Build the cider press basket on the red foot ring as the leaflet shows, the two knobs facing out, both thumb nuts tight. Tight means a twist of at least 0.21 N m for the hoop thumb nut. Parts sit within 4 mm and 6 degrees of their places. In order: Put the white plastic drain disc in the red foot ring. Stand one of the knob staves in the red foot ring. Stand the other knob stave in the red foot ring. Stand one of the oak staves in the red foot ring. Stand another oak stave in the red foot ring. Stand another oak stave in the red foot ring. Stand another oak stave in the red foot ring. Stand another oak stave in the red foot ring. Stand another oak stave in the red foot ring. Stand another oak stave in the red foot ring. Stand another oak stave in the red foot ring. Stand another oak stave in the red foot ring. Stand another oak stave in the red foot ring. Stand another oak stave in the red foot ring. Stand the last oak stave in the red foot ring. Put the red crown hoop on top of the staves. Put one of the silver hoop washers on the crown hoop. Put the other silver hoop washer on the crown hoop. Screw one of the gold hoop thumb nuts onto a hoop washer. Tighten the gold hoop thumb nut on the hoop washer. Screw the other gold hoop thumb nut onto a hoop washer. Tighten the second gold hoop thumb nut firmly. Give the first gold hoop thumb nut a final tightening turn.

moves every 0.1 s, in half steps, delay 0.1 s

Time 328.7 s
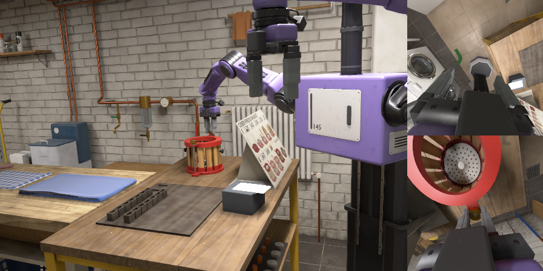C511 R505585704500600499424501565027e529502629 L532518429500600500451500587094e614477438

R502500501501644498500
R503500499501646498500
R503500499501646498500e483514488
R503500499501646498500
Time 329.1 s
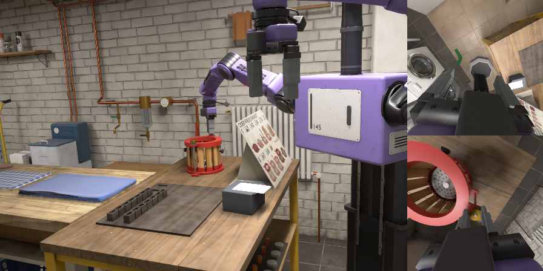C511 R505585704500600499492501600027e528503628 L532518429500600500451500587094e614477438

R503500499501644498500
R503500497501644498500
R503500497501644498500
R501500496501644498500e488512492
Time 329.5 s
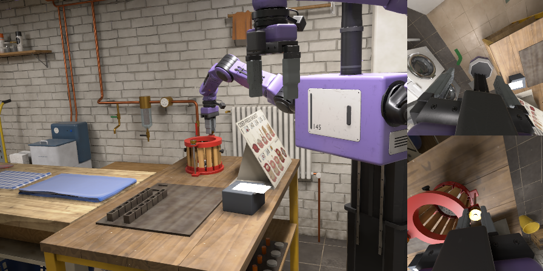C511 R505585705500600500565500576027e525505627 L532518429500600500451500587094e614477438

R501500496499644497500
R501500496499644497500
R501500496498646499500
R501500496500646500500e489510494
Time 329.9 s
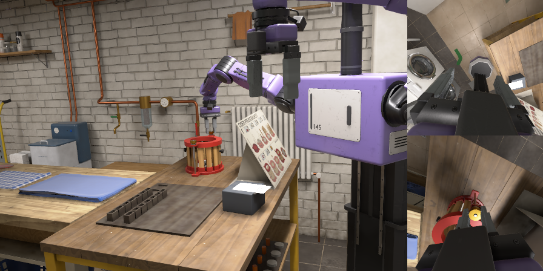C511 R505585705500600500600500508027e524506626 L532518429500600500451500587094e614477438

R499500496500646500500
R499500496500644500500
R499500496500644500500
R499500496498644499500e493510496
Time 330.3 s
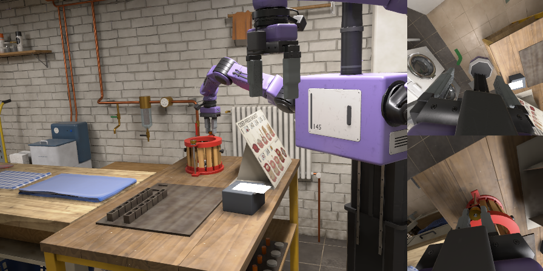C511 R506585705500600500576500435027e523508625 L532518429500600500451500587094e614477438

R497500497498626499500
R497500497498598499500
R497500497498572499500
R497500497498558499500
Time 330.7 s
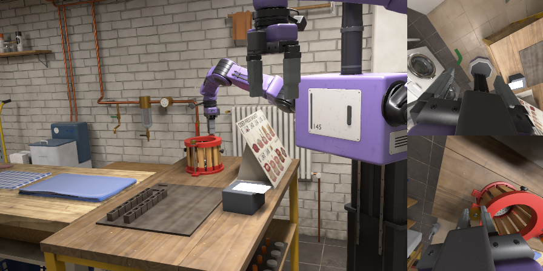C511 R506585704500600500515500401027e522509625 L532518429500600500451500587094e614477438

R497500497498552499500
R496500499498550499500
R496500499500548500500
R496500499500548500500
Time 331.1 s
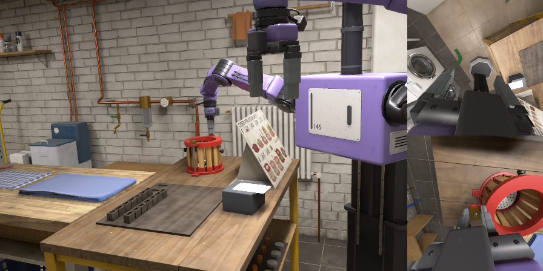C511 R506585704500600500485500401027e522509625 L532518429500600500451500587094e614477438

R496500499500548500500
R496500499500548500500
R496500499500548500500
R496500499500548500500e496506499
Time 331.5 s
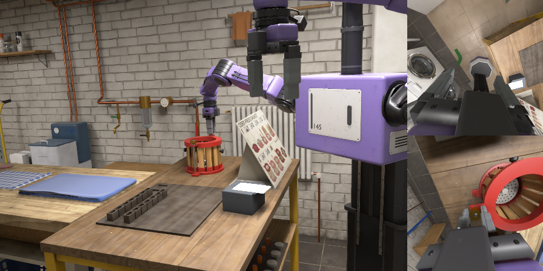C511 R506585704500600500460500408027e522509625 L532518429500600500451500587094e614477438

R498500499500540500500
hold
hold
hold
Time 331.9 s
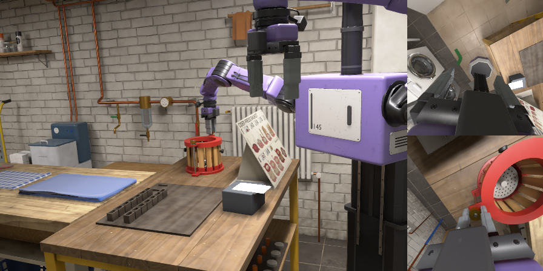C511 R506585704500600500441500420027e521510624 L532518429500600500451500587094e614477438

hold
R498500499500500500511
hold
hold
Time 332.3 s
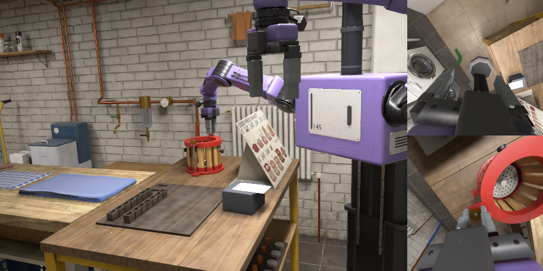C511 R506585704500600500439500420038e521510624 L532518429500600500451500587094e614477438

R500498500500474500500
R500498500500432500500
R500498500500392500500e501498503
R500500500500368500500
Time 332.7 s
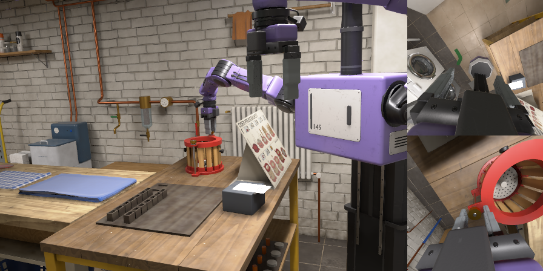C511 R505585704500600500449500414038e521509624 L532518429500600500451500587094e614477438

R500500500500358500500
R500500500500356500500
R501500498498354499500e505496504
R501500498498356499500
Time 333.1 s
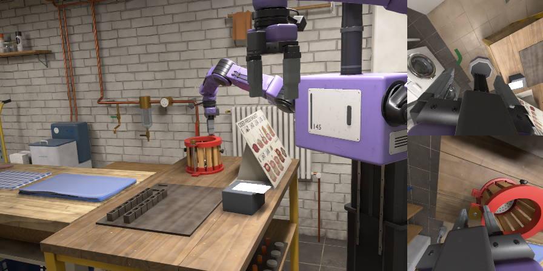C511 R505585704500600500519500402038e522509625 L532518429500600500451500587094e614477438

R501500498498354499500
R502500501499356502500
R500500500499356502500e505494504
R502500501499356502500
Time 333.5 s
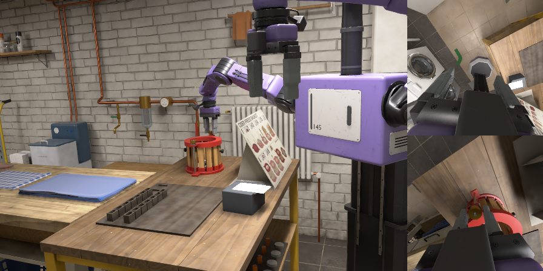C511 R505585704500600500583500444038e523508625 L532518429500600500451500587094e614477438

R500500500500354500500
R500500500500354500500
R500498500500354500500e505494504
R502498501500356500500
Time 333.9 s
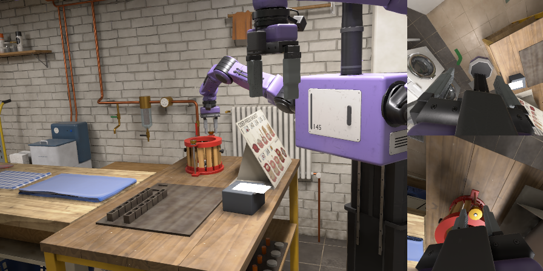C511 R505585704500600500598500519038e524506626 L532518429500600500451500587094e614477438

R500498500500382500500
R500500500500426500500
R500500500500464500500
hold
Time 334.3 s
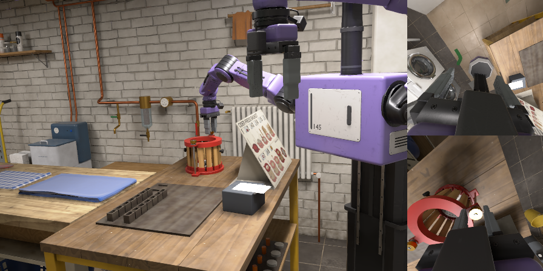C511 R505585704500600500565500576038e525505627 L532518429500600500451500587094e614477438

hold
R501500498500500500462
hold
hold
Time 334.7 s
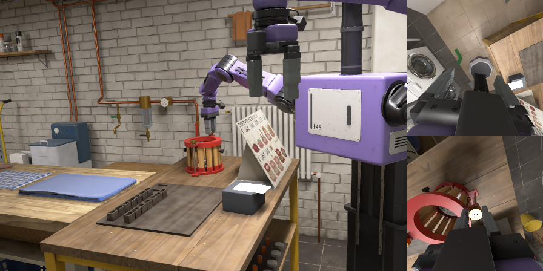C511 R505585704500600500561500580027e525505627 L532518429500600500451500587094e614477438

R501500498
hold
R501500498500512500500
R501500498500528500500
R501500498500544500500
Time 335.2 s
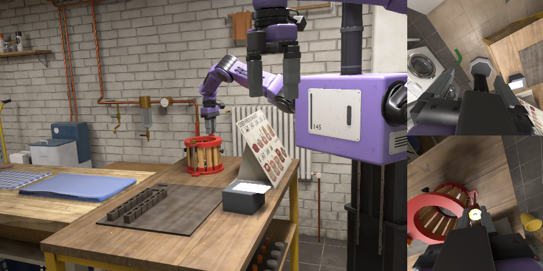C511 R505585704500600500562500578027e525505627 L532518429500600500451500587094e614477438

R501500498500552500500
R501500498500556500500
R501500498500558500500
R501500498500558500500
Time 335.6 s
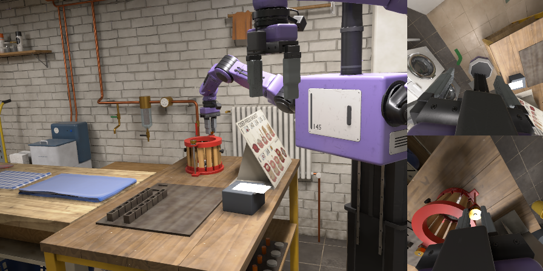C511 R505585704500600500581500559027e525505627 L532518429500600500451500587094e614477438

R501500498500558500500
R501500498500558500500
R501500498500558500500e491510495
R501500498500552500500
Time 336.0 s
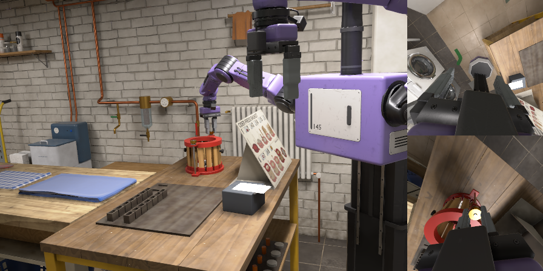C511 R505585704500600500595500532027e525506626 L532518429500600500451500587094e614477438

R499500497500542500500
R499500497500530500500
R501498498500490500500
hold
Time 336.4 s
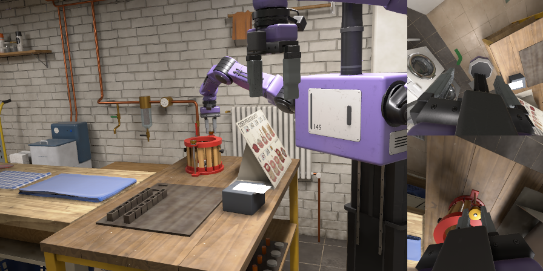C511 R505585704500600500599500512027e524507626 L532518429500600500451500587094e614477438

hold
hold
hold
R501498498500498500518
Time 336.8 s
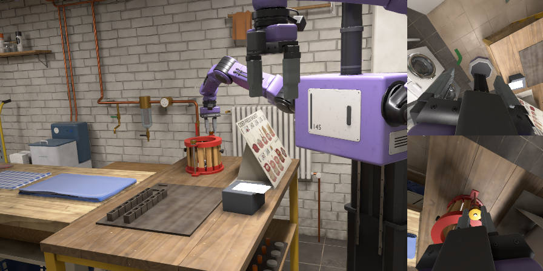C511 R505585704500600500598500519027e524507626 L532518429500600500451500587094e614477438

R501498498500498500500
hold
R500500500
R499494502
R499482502
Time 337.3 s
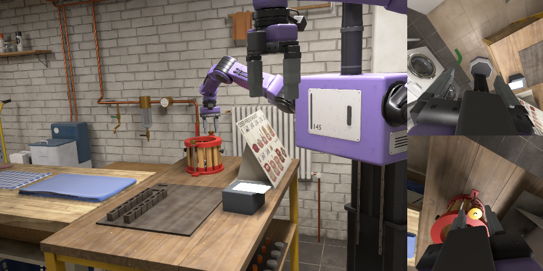C511 R505585704500600500598500520045e524507626 L532518429500600500451500587094e614477438

R499458497
R496430486
R488422465500498500500
R476440429500496500500
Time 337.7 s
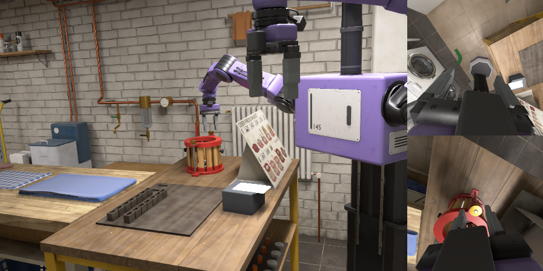C511 R505580704500600500598500520045e524504625 L532518429500600500451500587094e614477438

R463464400500492500500e473456407
R454486380500492500500
R449496372498492499500
R449500370498492499500
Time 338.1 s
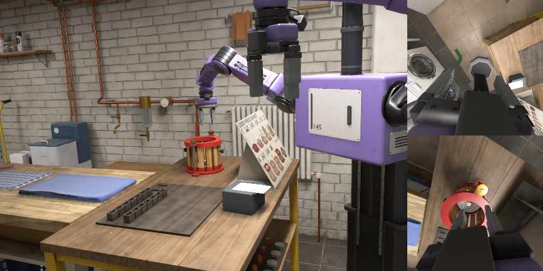C511 R500572691499600500597501523045e521497612 L532518429500600500451500587094e614477438

R452500369498490499500
R452500369498490499500e491480392
R453504372498492499500
R454510376499492497500
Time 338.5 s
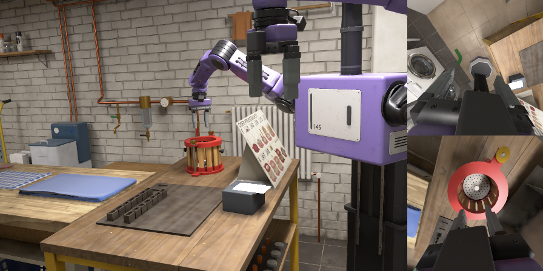C511 R492572671499600500596501528045e519492596 L532518429500600500451500587094e614477438

R460520395499494497500
R473530428
R486532460
R495524484
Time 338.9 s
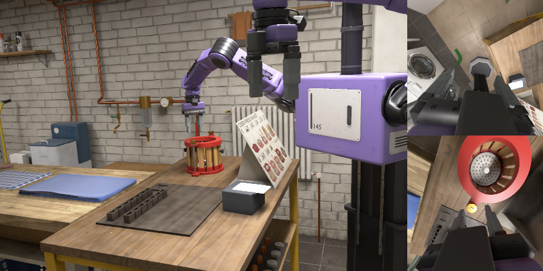C511 R486574654500600500595500531045e519491582 L532518428500600500451500587094e614477438

hold
R501504498499498502500
hold
hold
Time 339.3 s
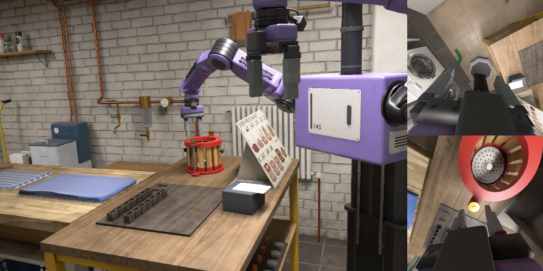C511 R485577652500600499595500532045e518492581 L532518429500600500451500587094e614477438

R500500500500500500500
R499502502
R497510501
R497520503e491516501
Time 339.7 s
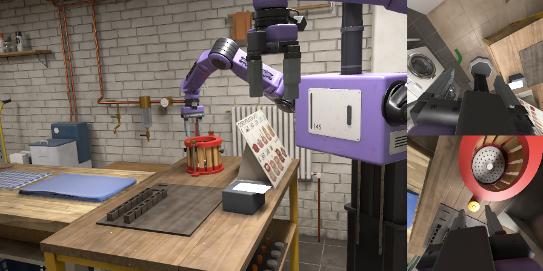C511 R485577652500600499595500532045e518492581 L532518429500600500451500587094e614477438

R495534503
R495540503
R497536501
R498526499
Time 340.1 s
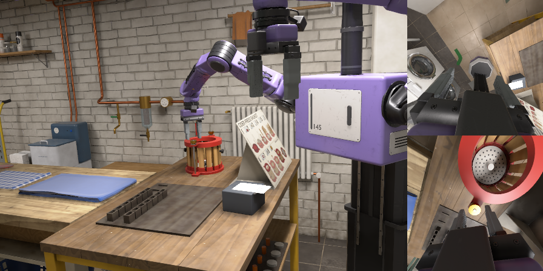C511 R484581652500600499595500532045e517494582 L532518429500600500451500587094e614477438

R500516500
hold
hold
hold
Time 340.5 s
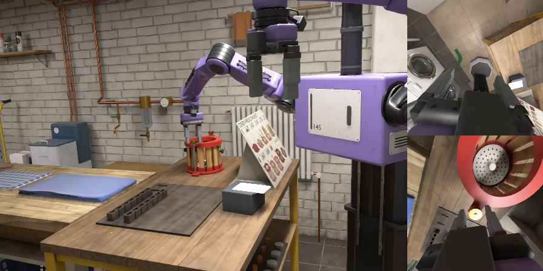C511 R484585652500600499595500532045e516496583 L532518429500600500451500587094e614477438

R502500501500500500460
R502500501500500500460
R502498501500500500466
R500498500
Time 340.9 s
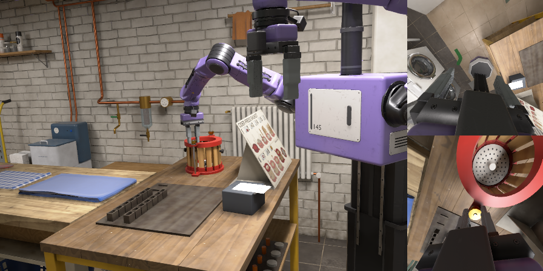C511 R484585652500600499595500532027e516496583 L532518429500600500451500587094e614477438

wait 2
R500498500500516500500
R500498500500534500500
R500498500500548500500
R500498500500554500500e496508492
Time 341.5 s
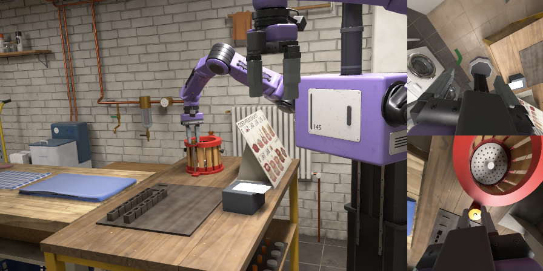C511 R484585652500600499597500523027e516496583 L532518429500600500451500587094e614477438

R500498500500556500500
R500498500500556500500
R500498500500556500500
R500498500500554500500
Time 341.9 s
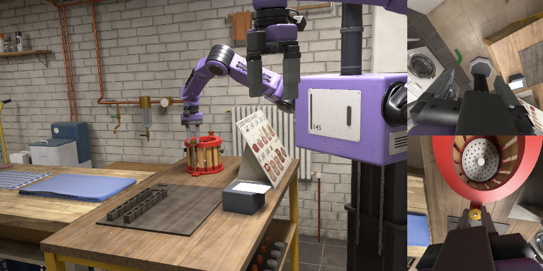C511 R484585652500600499600500494027e515497582 L532518429500600500451500587094e614477438

R502498501500546500500
R502498501500536500500
R502498501500526500500
R502498501500522500500
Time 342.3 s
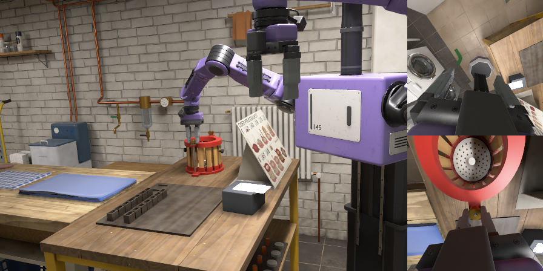C511 R484585652500600499596500471027e515497582 L532518429500600500451500587094e614477438

R500498500500520500500e496508492
R500498500501520498500
R500498500501520498500
R500498500501520498500
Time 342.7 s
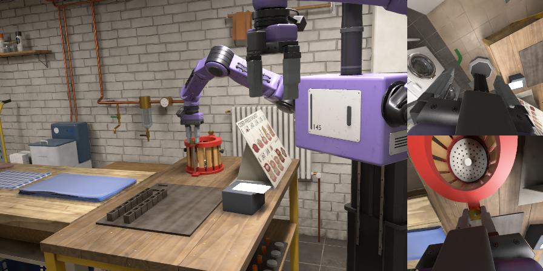C511 R484585652500600499592500461027e515498581 L532518429500600500451500587094e614477438

R500498500500520500500
R500498500500520500500
R502498501500520500500
R502498501500520500500
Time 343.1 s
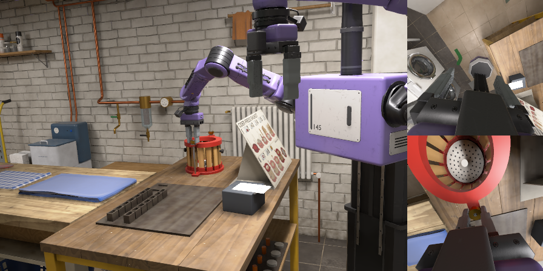C511 R484585652500600499588500452027e514498581 L532518429500600500451500587094e614477438

R502498501500522500500
R502498501500522500500
R502498501500522500500
R500498500500520500500
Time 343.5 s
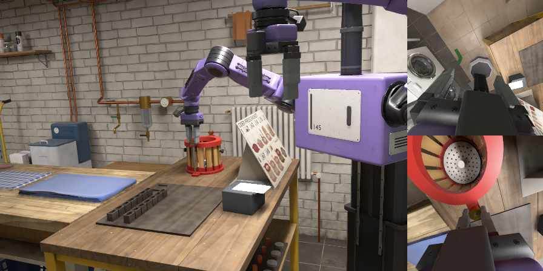C511 R484585652500600499582500443027e515498581 L532518429500600500451500587094e614477438

R502500501500500500500
hold
hold
hold
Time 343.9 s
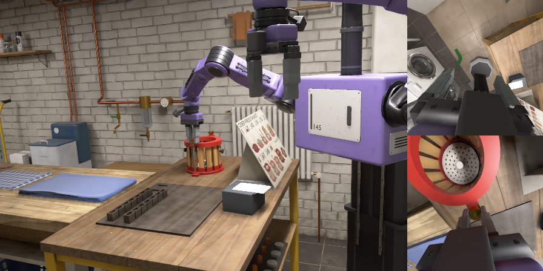C511 R484585652500600499581500441027e515498581 L532518429500600500451500587094e614477438

hold
R502500501500520500500
R502500501500540500500
R502500501500542500500
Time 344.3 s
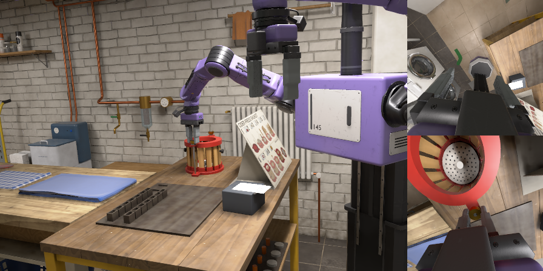C511 R484585652500600499579500439027e515498581 L532518429500600500451500587094e614477438

R502500501500530500500
hold
hold
hold
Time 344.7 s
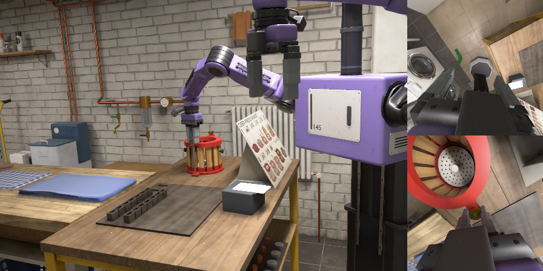C511 R484585652500600499570500428027e515498581 L532518429500600500451500587094e614477438

hold
R502500501500504500518
hold
R500498500
hold
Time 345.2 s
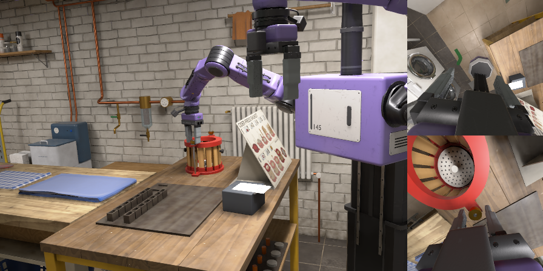C511 R484585653500600499569500427045e515498581 L532518429500600500451500587094e614477438

R498490499e500502494
R500478500
R506452496
R514420490
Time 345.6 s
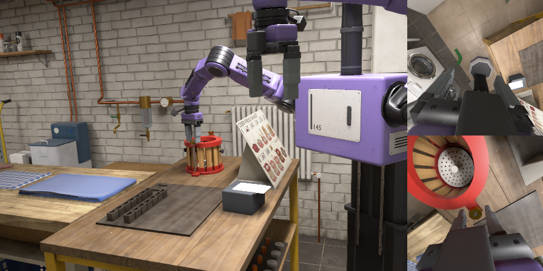C511 R484584653500600499568500427045e515498581 L532518429500600500451500587094e614477438

R527394481e536448465
R543378472e546442454
R553376466e553444448
R556378463e558446449
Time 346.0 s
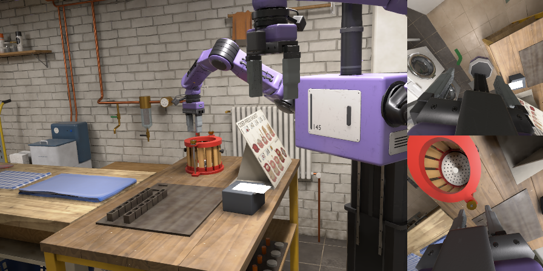C511 R487570650500600500568500427045e520491577 L532518429500600500451500587094e614477438

R551392466e554454456
R540416473
R527444481
hold
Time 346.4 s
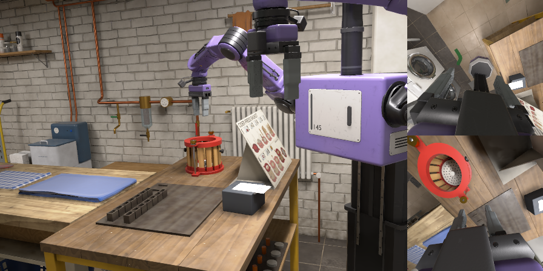C511 R495552645499600500568501427045e528483569 L532518428500600500451500587094e614477438

hold
hold
hold
hold
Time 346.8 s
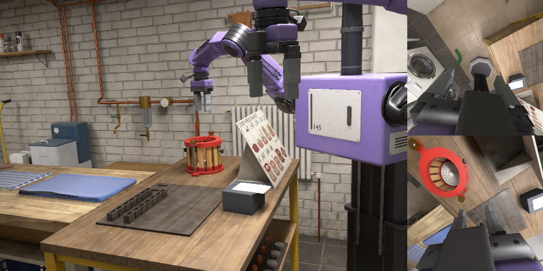C511 R497549644500600499568500427045e530482568 L532518429500600500451500587094e614477438

hold
hold
hold
hold
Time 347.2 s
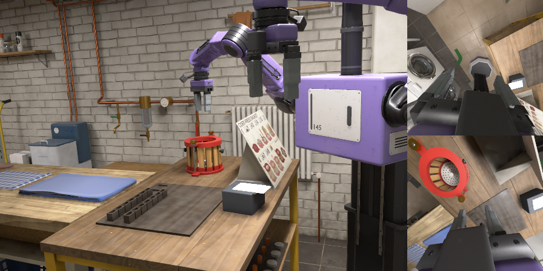C511 R497549644500600499568500427045e530482568 L532518429500600500451500587094e614477438

hold
hold
hold
hold
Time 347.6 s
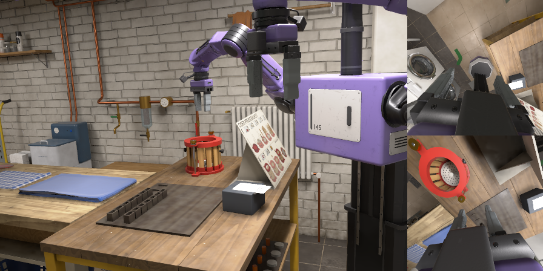C511 R497549644500600499568500427045e530482568 L532518429500600500451500587094e614477438

done
